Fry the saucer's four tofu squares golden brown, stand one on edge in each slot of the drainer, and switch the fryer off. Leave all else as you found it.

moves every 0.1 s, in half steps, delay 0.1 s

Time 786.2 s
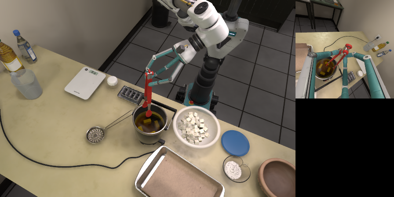C555 R507663384425562476469500595013t500472699i504503699m496504700e531633484

R551496492500488500500 B513509477
R549498491500488500500 B513509477
R548498492500488500500 B513509477
R552496493500488500500 B513510477
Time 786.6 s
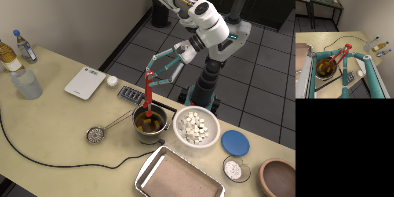C555 R507663384425562476469500595013t500472699i504503699m496504700e531632484

R552496493500488500500 B513510476
R553496492500486500500 B514510476
R552496490500486500500e509494502 B514510476
R552498490500488500500 B513510476
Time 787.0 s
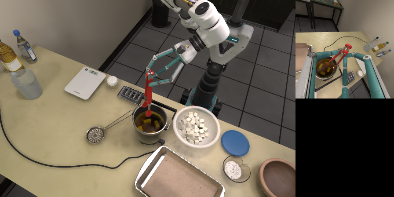C555 R507662383426562476469500595013t500472699i504503699m496504700e532631484

R552496490500488500500 B513509476
R552496493500488500500 B513509476
R548498492500488500500 B513509477
R548498492500488500500 B512509478
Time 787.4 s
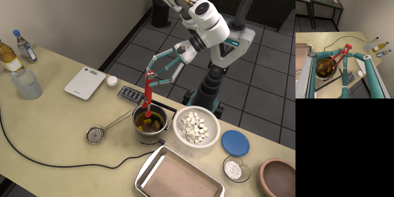C555 R507663383425562476469500595013t500472699i504503699m496504700e533630484

R548496492500488500500 B512509479
R546496493500490500500 B511508480
R542496492500490500500 B511508481
R541496494499490499500 B510507482
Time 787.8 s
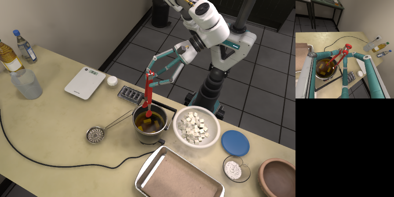C555 R508662383426562476469500595013t500472699i504503699m496504700e533629484

R538498494499492499500 B509507483
R537498495500492500500 B509506485
R534496496500492500500 B508506486
R529498494 B507505487
